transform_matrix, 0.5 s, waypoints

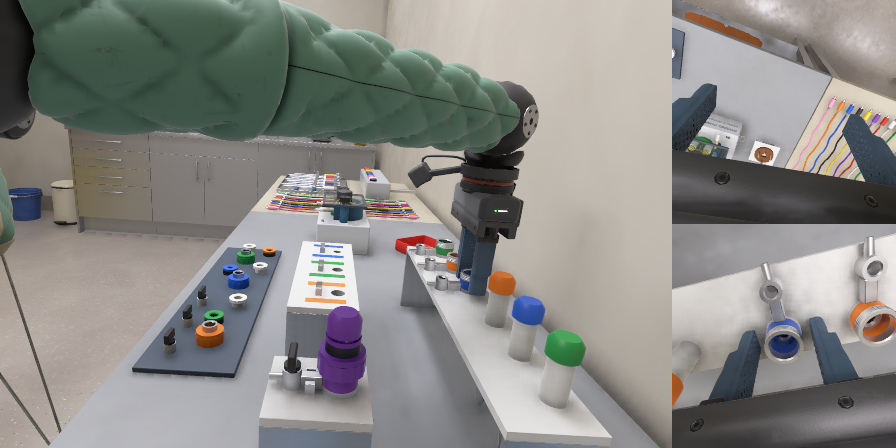R 964 -299 133, 0 0 -100, 13 99 0, 44. L 556 416 369, 0 0 -100, 0 100 0, 110. Base. Camera 701 -782 335, 15 95 -26, 99 -13 7
right matrix: -0.992 0.129 0.001 0.964 0.129 0.992 0.004 -0.299 -0.001 0.004 -1.000 0.133; gripper: 0.044
left matrix: -1.000 0.000 -0.001 0.556 0.000 1.000 -0.001 0.416 0.001 -0.001 -1.000 0.369; gripper: 0.110
base: 0.000 0.000 0.000

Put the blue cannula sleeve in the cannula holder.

right matrix: -0.992 0.130 0.001 0.965 0.130 0.992 0.004 -0.299 0.000 0.004 -1.000 0.134; gripper: 0.000
left matrix: -1.000 0.000 0.000 0.557 0.000 1.000 0.000 0.416 0.000 0.000 -1.000 0.369
